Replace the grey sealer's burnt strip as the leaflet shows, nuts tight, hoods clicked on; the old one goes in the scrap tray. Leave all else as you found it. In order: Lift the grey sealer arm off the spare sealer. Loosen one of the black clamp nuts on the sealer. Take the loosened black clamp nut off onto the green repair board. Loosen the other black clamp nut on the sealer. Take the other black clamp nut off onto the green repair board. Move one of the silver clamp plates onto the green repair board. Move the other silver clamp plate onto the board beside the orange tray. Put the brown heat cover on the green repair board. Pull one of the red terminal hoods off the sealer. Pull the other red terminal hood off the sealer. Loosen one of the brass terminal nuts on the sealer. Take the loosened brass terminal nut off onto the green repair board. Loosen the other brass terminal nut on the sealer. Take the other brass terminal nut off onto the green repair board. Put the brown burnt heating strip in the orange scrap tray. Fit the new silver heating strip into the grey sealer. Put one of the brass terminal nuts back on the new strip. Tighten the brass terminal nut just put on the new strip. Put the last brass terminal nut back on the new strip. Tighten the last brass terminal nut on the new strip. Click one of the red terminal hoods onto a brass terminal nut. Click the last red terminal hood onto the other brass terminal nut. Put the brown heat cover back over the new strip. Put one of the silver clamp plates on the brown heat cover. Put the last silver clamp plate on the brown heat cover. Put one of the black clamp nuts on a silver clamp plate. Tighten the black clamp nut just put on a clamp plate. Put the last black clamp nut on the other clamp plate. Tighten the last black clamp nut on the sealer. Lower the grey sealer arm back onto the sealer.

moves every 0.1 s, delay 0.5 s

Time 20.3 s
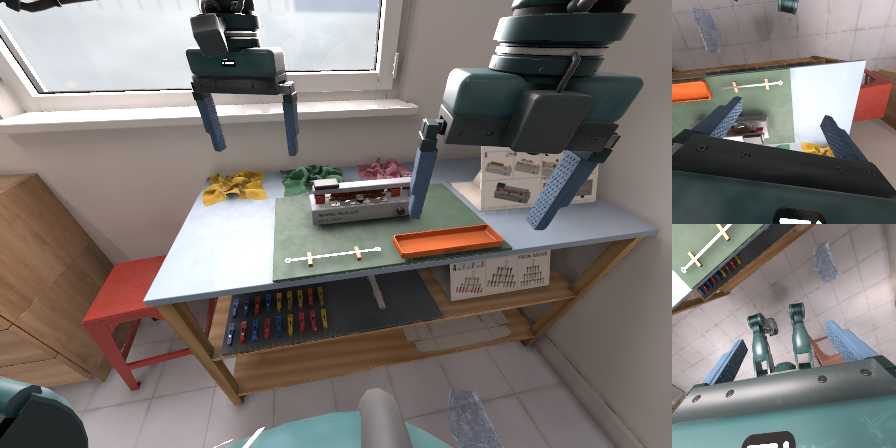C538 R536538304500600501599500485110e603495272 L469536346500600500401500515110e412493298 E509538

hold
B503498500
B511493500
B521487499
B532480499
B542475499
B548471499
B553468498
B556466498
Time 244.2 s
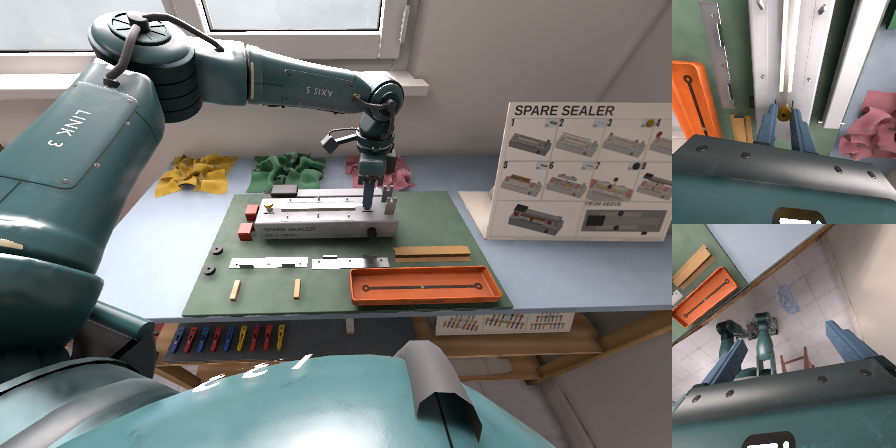C545 R605536280500600501595500469110e630515218 L519588359500600500514500599019e450517331 E518545

L500500500500556501500
L499500500500557501500
L499500500500556500500
L499500499500556500500
L499500499500557501500
L499500499500557501500
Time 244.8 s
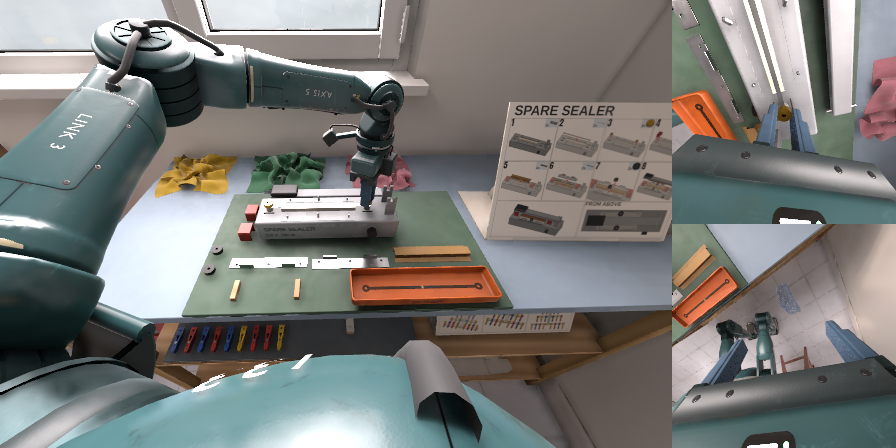C545 R605536280500600501595500469110e630515218 L519588359500600500554500584019e450519331 E518545

L499500499500558501500e500504501
L499500499500556501500
L499500499500557501500
L499500500500557501500
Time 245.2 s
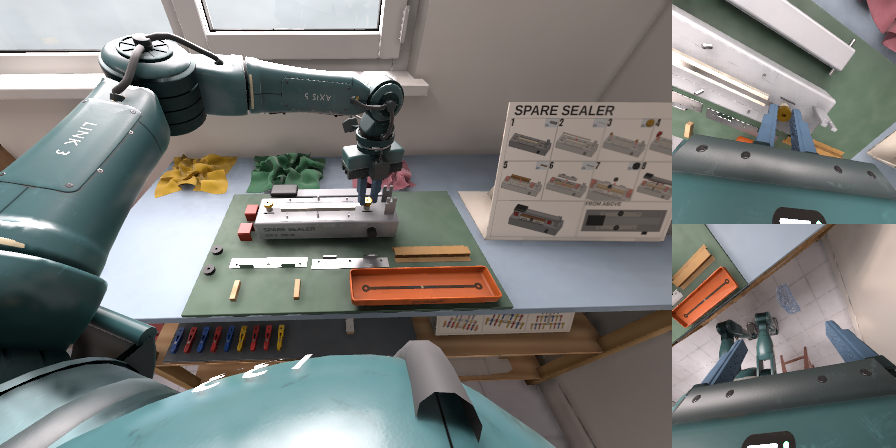C545 R605536280500600501595500469110e630515218 L519588359500600500598500518019e449522332 E518545

L498500500500557501500
L498500500500557501500
L498500500500556501500e499501500
L498501500500556501500
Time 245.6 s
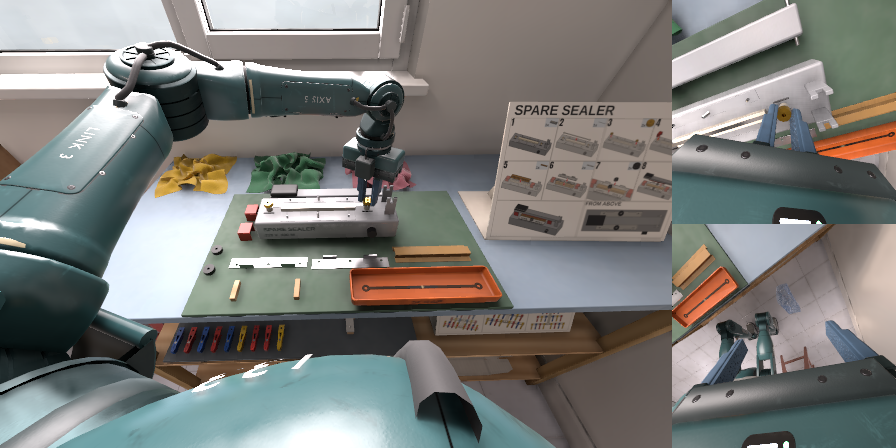C545 R605536280500600501595500469110e630515218 L519588359500600500580500440019e448524333 E518545

L498501500501557501500
L498501500501556501500
L498501500500557501500
L498501501500557501500
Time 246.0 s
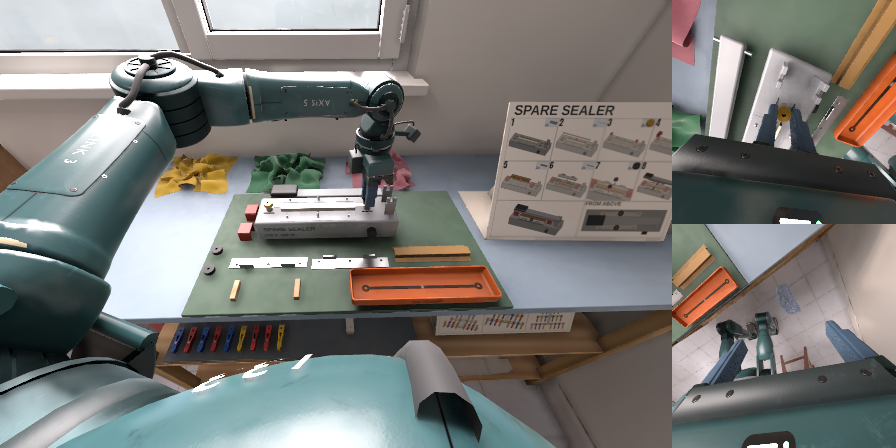C545 R605536280500600501595500469110e630515218 L519588359501600500509500400019e448527333 E518545

L499501501500556501500
L499501501500557501500
L499501501500556501500e501500500
L499501501501557501500
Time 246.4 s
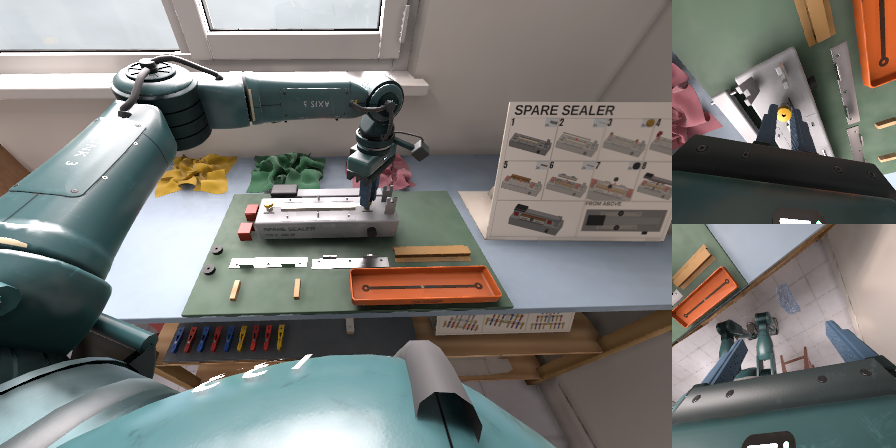C545 R605536280500600501595500469110e630515218 L519588359501600500432501427019e447528333 E518545

L499501501501556501500
L499501501500553501500
L499501501500534501500
hold
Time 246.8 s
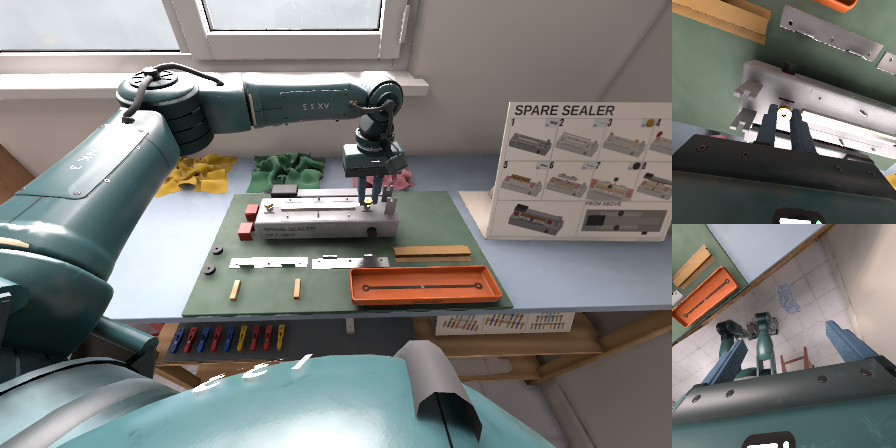C545 R605536280500600501595500469110e630515218 L519588359501600500400501501019e447530334 E518545

hold
hold
L499501500500500500510
L499501500500500500508
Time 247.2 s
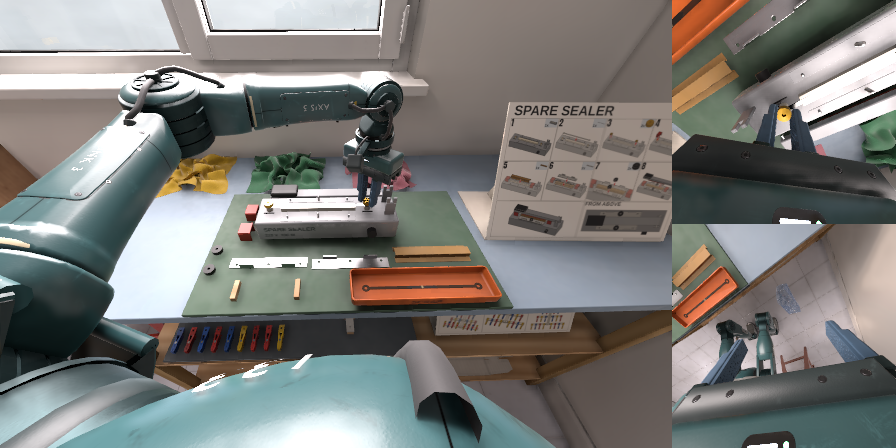C545 R605536280500600501595500469110e630515218 L519588359501600499429501570019e447531334 E518545

hold
L501500500
L501499500501487500500
L501499500500465500500
L500500500500449500500
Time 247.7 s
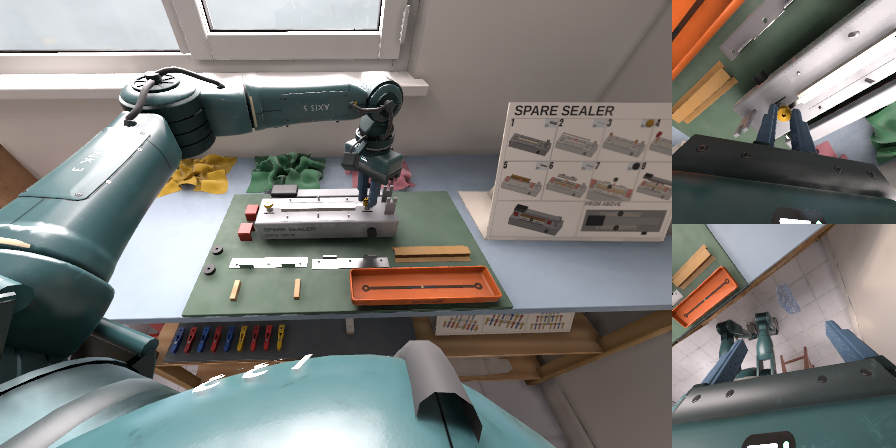C545 R605536280500600501595500469110e630515218 L519588359501600499432501574019e447531334 E518545

L500500500500444500500
L500500500500443499500e499493499
L500500500500444499500
L500500500500444500500
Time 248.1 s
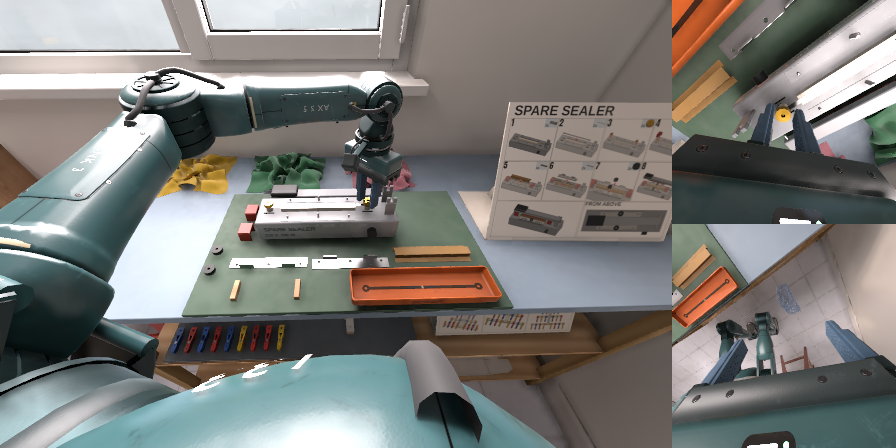C545 R605536280500600501595500469110e630515218 L519589359500600500428501569027e447531334 E518545

L500500500500444500500
L500500500500443499500
L500500500500442499500
L500500500500443500500
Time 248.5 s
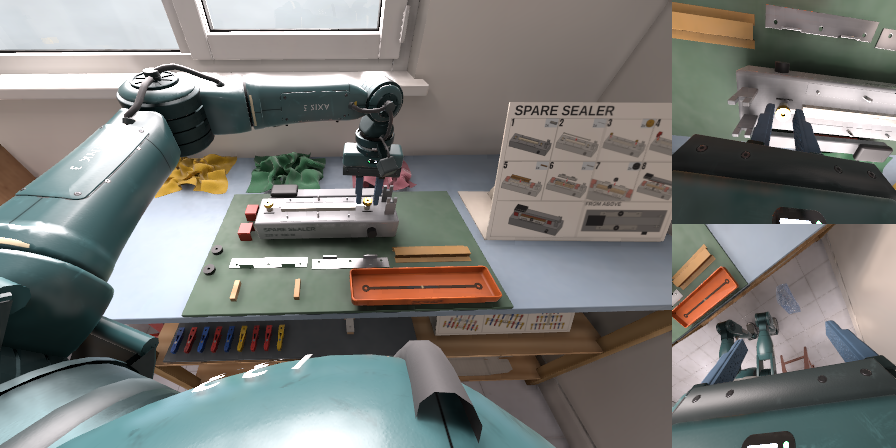C545 R605536280500600501595500469110e630515218 L519589359501600500400501498027e447529333 E518545

L500500500500443500500
L500500500500444499500e500494499
L499500500500444499500
L500500500500444500500
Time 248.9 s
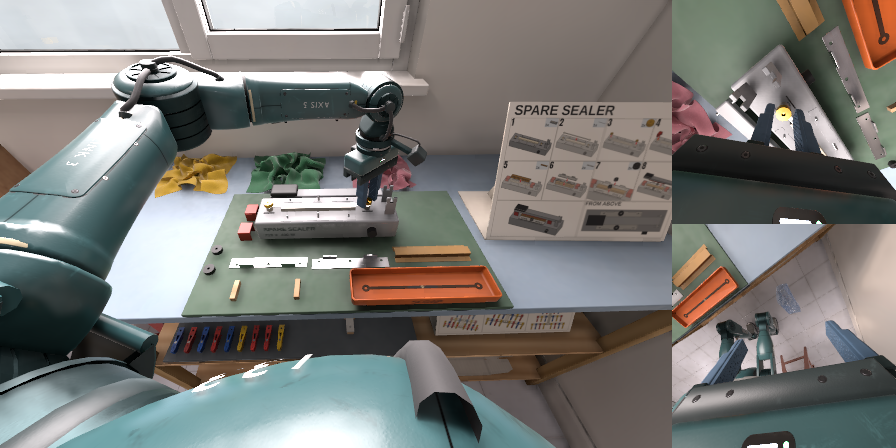C545 R605536280500600501595500469110e630515218 L519589359500600500434501425027e447528333 E518545

L500501500500443500500
L500500500500443499500
L500500500500444499500
L500500500500444500500e501492498
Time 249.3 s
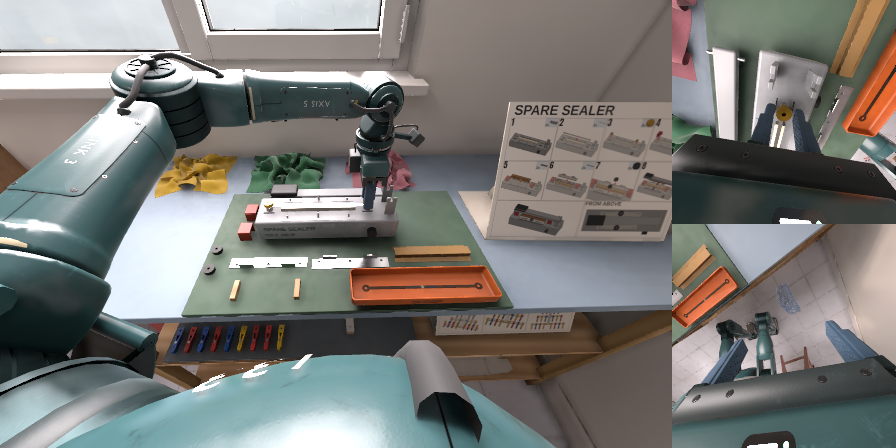C545 R605536280500600501595500469110e630515218 L519589359500600501511501401027e448526333 E518545

L500500500500443500500
L500499500500443500500
L500500500499443499500
L500500500500444499500
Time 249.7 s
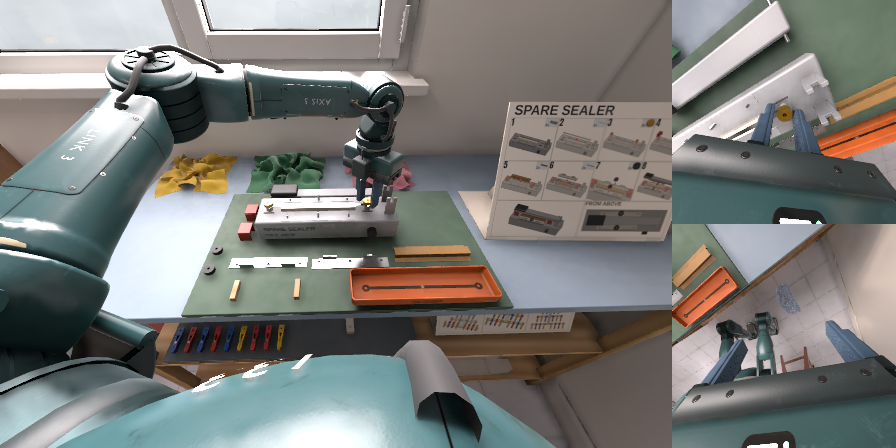C545 R605536280500600501595500469110e630515218 L519589359500600501581500442027e448525333 E518545

L500500500500444500500
L500500499500443500500e504491498
L500500500500443500500
L500500500500456499500
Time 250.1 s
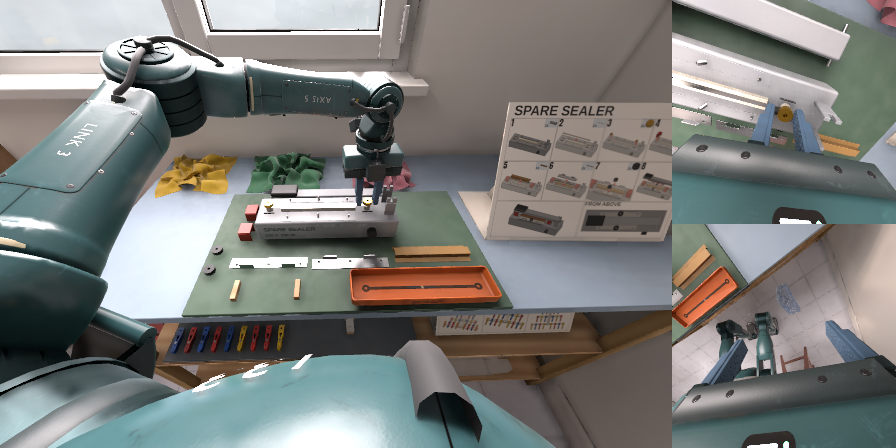C545 R605536280500600501595500469110e630515218 L519589359500600500595500531027e449522332 E518545

L500500500499478500500
hold
L500500500500500500500
L500500500501501500473
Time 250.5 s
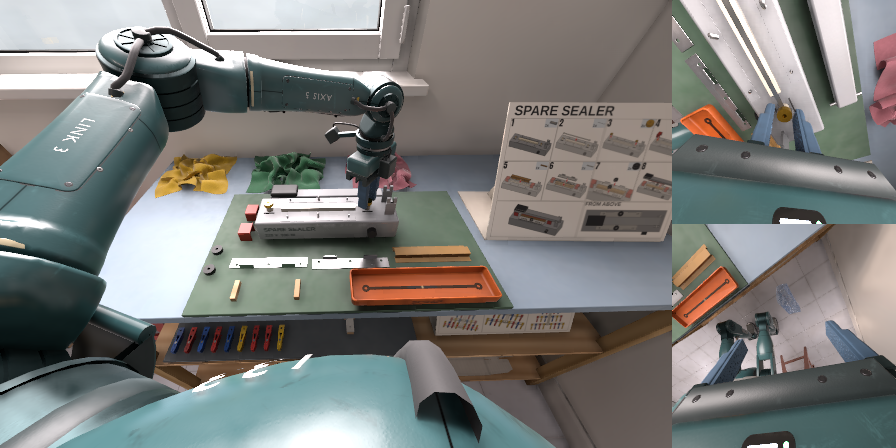C545 R605536280500600501595500469110e630515218 L518589359500600500551500586027e449520332 E518545

hold
L500500500500500500500
hold
L500500499499512500500
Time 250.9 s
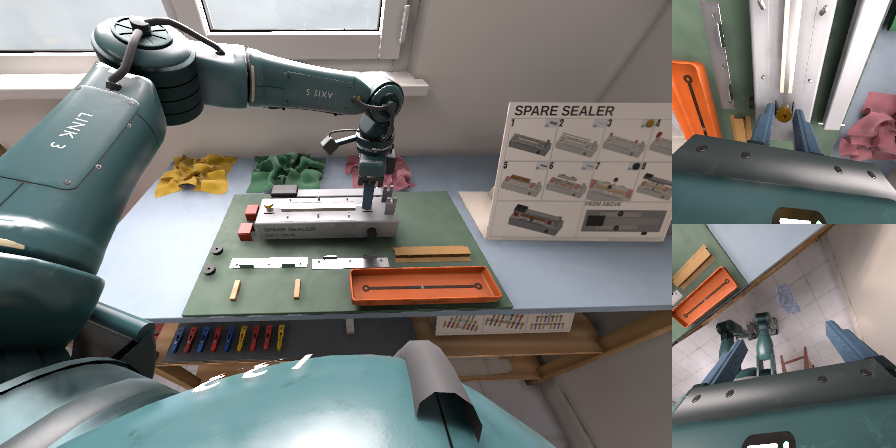C545 R605536280500600501595500469110e630515218 L519589359500600499513501599027e450518331 E518545

L500500499500532500500
L500500499500547500500
L500500499500553500500
L500500499500554501500
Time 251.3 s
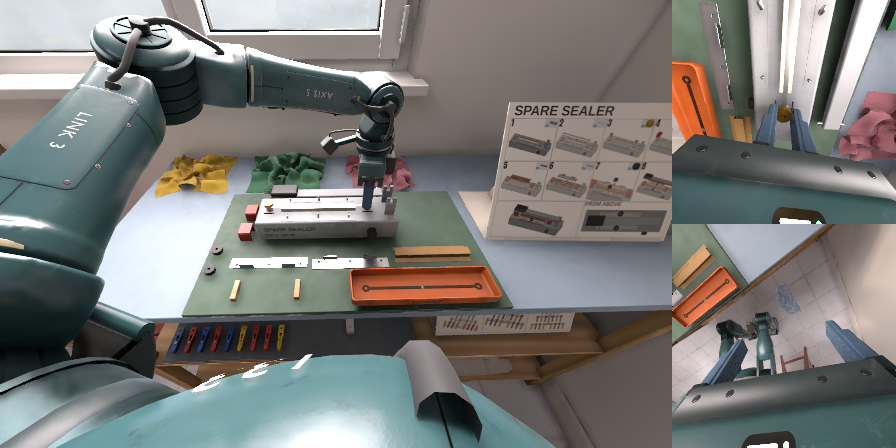C545 R605536280500600501595500469110e630515218 L518589359500600500513500599019e450518331 E518545

L499500499500554501500
L499500499500553501500
L499500499500553501500
L499500499500553501500e498502500
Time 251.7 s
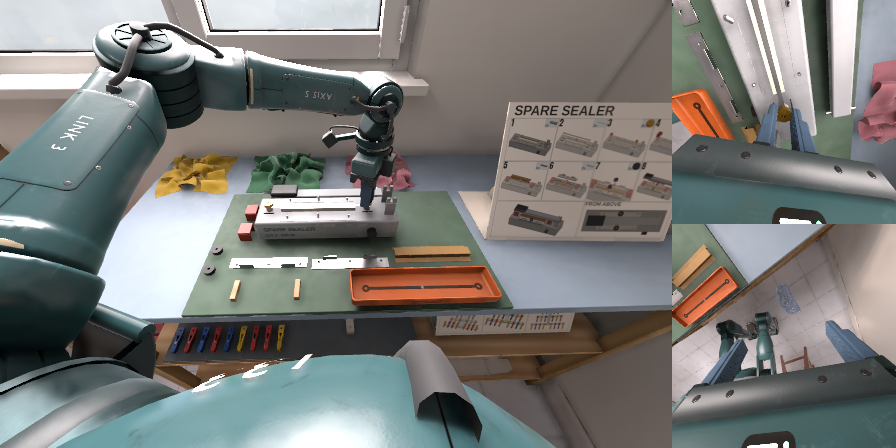C545 R605536280500600501595500469110e630515218 L519589359500600500550500586019e449520331 E518545

L499500499500554501500
L498500499500553501500
L498500499500554501500
L498500499500553501500
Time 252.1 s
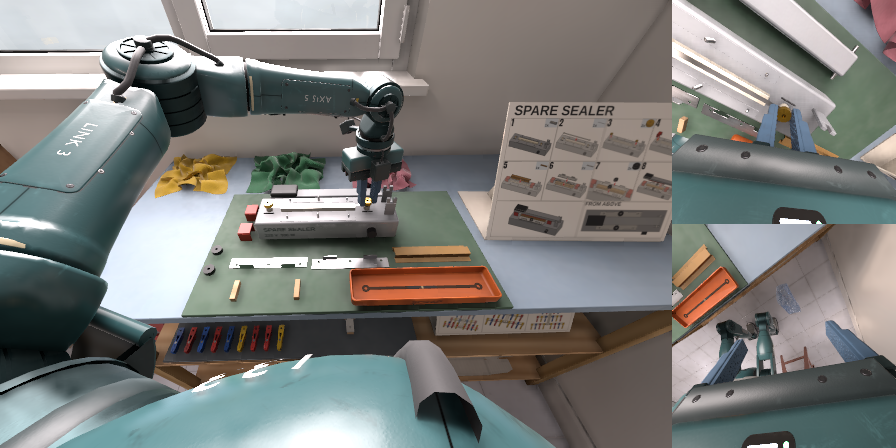C545 R605536280500600501595500469110e630515218 L519589359500600501597500526019e449523332 E518545

L498500499500554501500
L498500499500554501500
L498500499500554502500
L498500499500553502500
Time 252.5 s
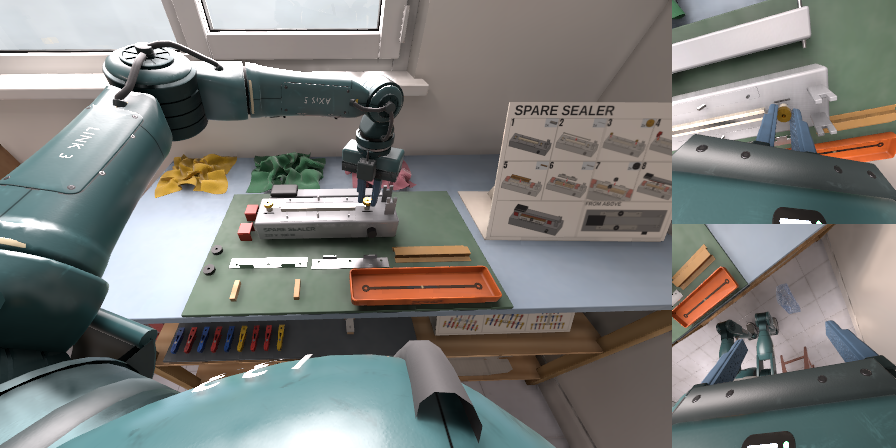C545 R605536280500600501595500469110e630515218 L519589359501600501587500451019e448524333 E518545

L498500500500553501500e499501500
L498500500500554501500
L498500500500554501500
L498500500500553501500
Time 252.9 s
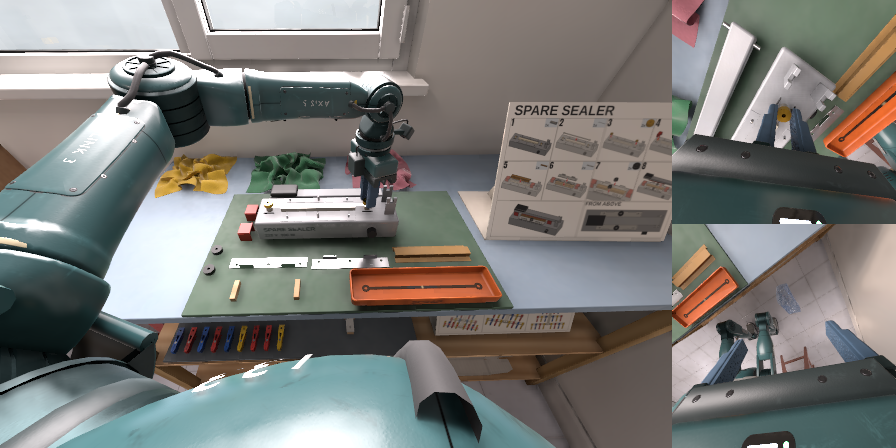C545 R605536280500600501595500469110e630515218 L519589359501600500527500404019e447527333 E518545

L498500500500553501500
L498500500500553501500
L498500501500553501500
L498500501501553501500
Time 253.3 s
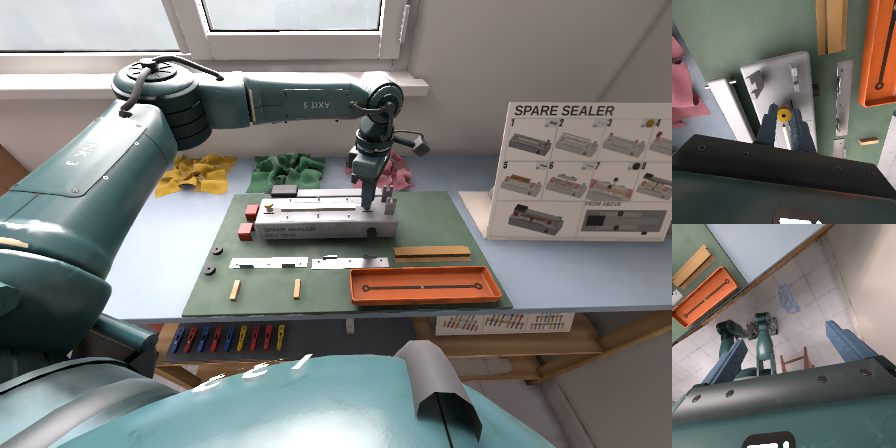C545 R605536280500600501595500469110e630515218 L519589359501600500452500412019e448528333 E518545

L499500501501553501500e501500500
L499500501500554501500
L499500500500554501500
L499500500501542500500
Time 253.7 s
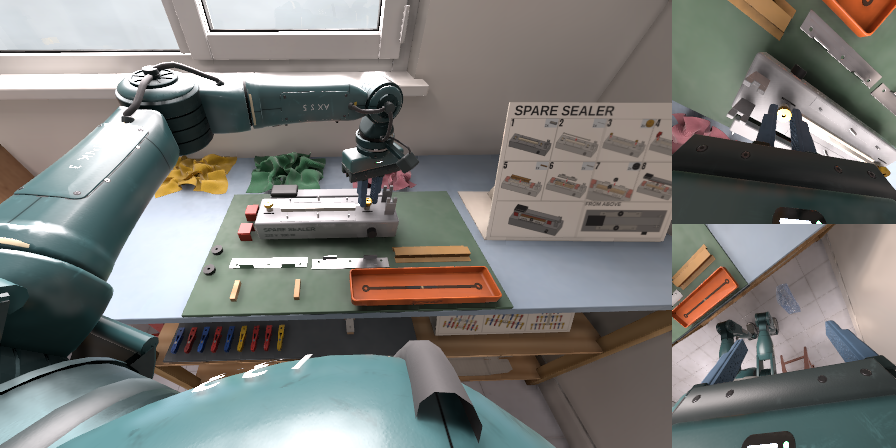C545 R605536280500600501595500469110e630515218 L519589359501600500404501471019e447530333 E518545

L499500500501521500500
hold
hold
L499500500500500501510
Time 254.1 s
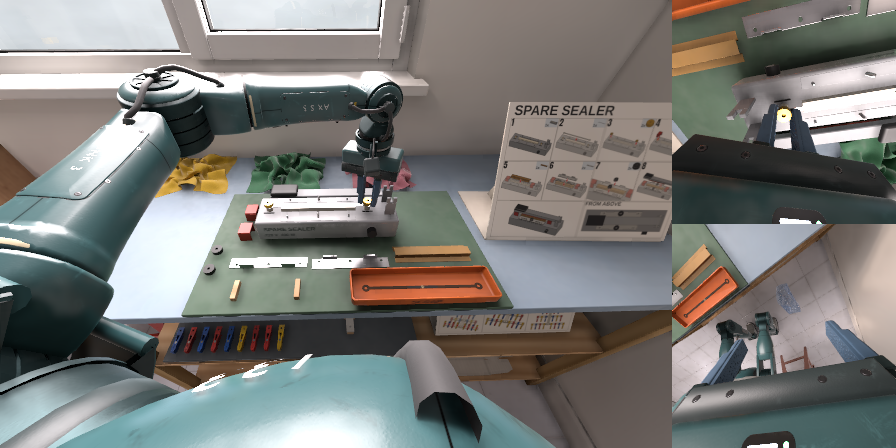C545 R605536280500600501595500469110e630515218 L519589359501600499411501546019e447530334 E518545

L499500500500500501508
L500500500
hold
L500500500500496500500
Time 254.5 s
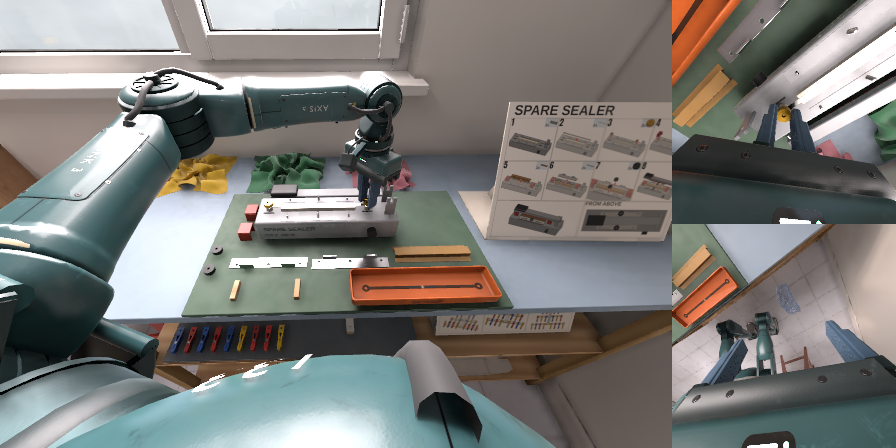C545 R605536280500600501595500469110e630515218 L519589359501600500435501576019e447531334 E518545

L500500500500478500500
L500500500500459500500
L501500500500450499500
L500500500500447499500e501494500
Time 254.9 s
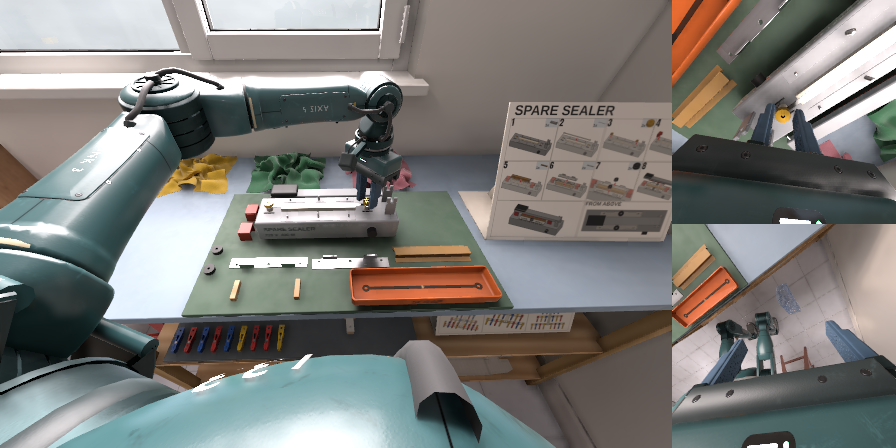C545 R605536280500600501595500469110e630515218 L518589359500600500435500576027e447531334 E518545

L500500500500447500500
L500500500500447500500
L500500500500447499500
L500500500500447499500
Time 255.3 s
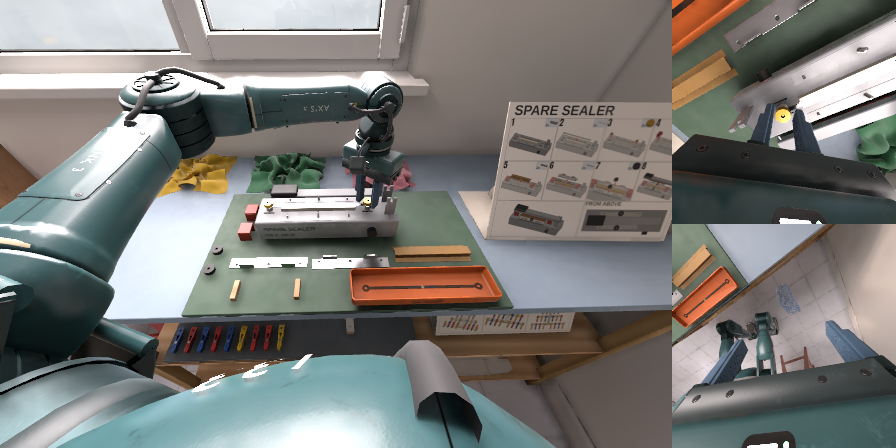C545 R605536280500600501595500469110e630515218 L518589359500600500416500554027e447531334 E518545

L500500500500447500500
L500500500500447500500
L500500500500447499500
L500500500500447499500e500494499
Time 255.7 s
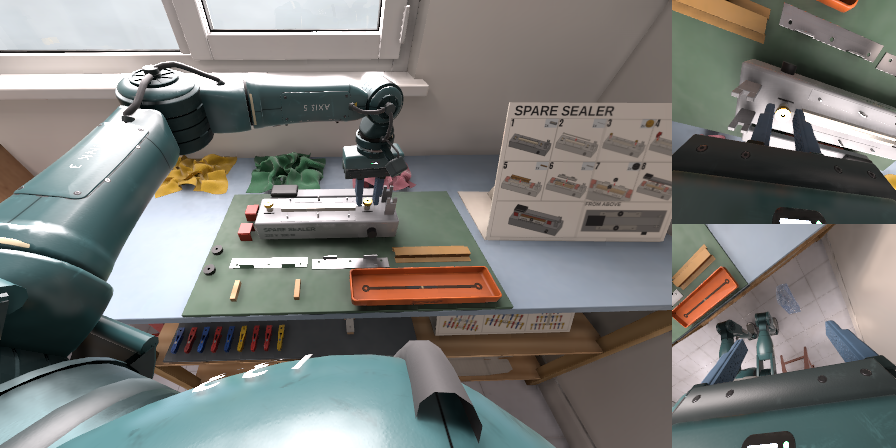C545 R605536280500600501595500469110e630515218 L519589359500600500402500479027e447529333 E518545

L500500500500447500500
L500500500500448500500
L500500500500447499500
L500500500500446499500
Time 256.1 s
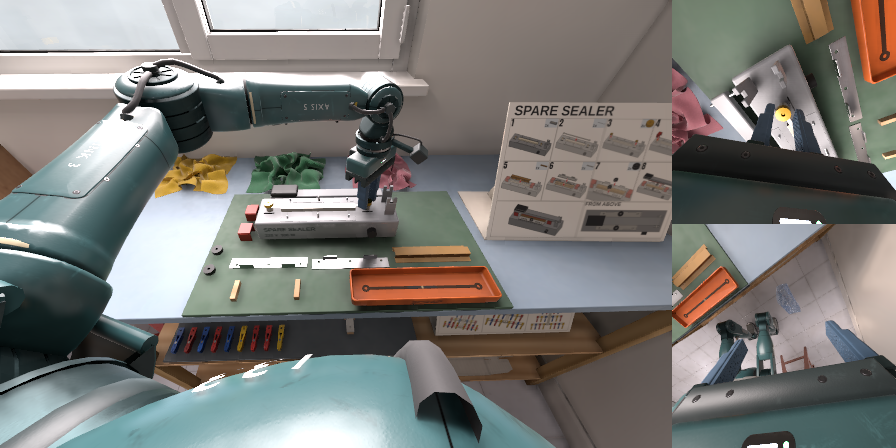C545 R605536280500600501595500469110e630515218 L519589359500600500445500416027e447529333 E518545

L500500500500447500500
L500500500500447500500e503493499
L500500500500447500500
L500499500500447499500
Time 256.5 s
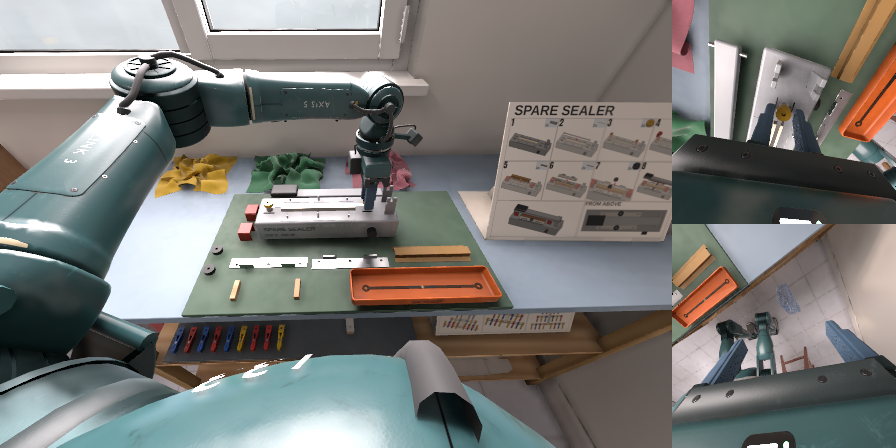C545 R605536280500600501595500469110e630515218 L519589359500600500519501402027e448526333 E518545

L500500500500446499500
L499500500500446500500
L500500500499448500500
L500499500500448500500e503492498
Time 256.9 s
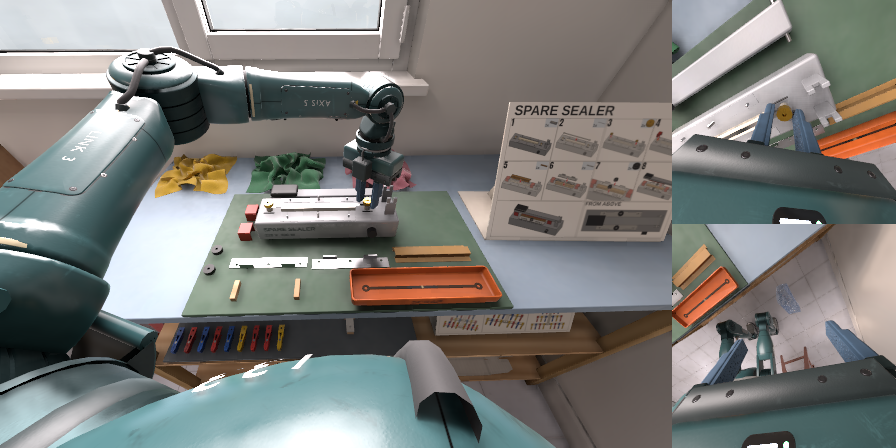C545 R605536280500600501595500469110e630515218 L519589359500600500583500444027e448525333 E518545

L500500500500447500500
L500500500500447499500
L500500500500448499500
L500500500500451500500
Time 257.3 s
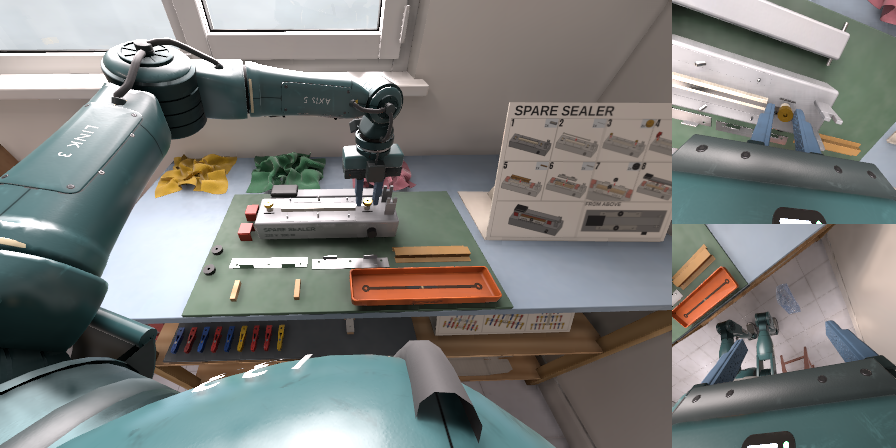C545 R605536280500600501595500469110e630515218 L518589359500600500598500519027e448523332 E518545

L500500500499469500500
L500500500500488500500
L500500500500498500500
L500500500500500500473
